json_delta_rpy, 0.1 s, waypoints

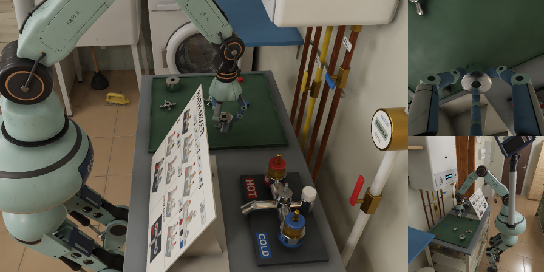R 464 112 79, -1 0 -100, 52 -86 0, 50, tips 0 -31 146, 29 16 146, -29 17 146. Base. Camera 349 -807 827, 4 75 -66, 100 -6 0

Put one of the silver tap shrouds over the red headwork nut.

{"arm": {"position": {"x": 17.6, "y": -108.1, "z": 28.0}, "rotation": {"roll": 0.3, "pitch": -0.1, "yaw": 44.2}, "grip": 0.26, "thumb": {"thumb_x": 0.0, "thumb_y": 12.9, "thumb_z": -3.9}, "index": {"index_x": -16.3, "index_y": -9.4, "index_z": -5.7}, "middle": {"middle_x": 16.9, "middle_y": -9.8, "middle_z": -5.9}}, "base": {"forward": -0.5, "left": 0.2, "turn_left": 0.0}}
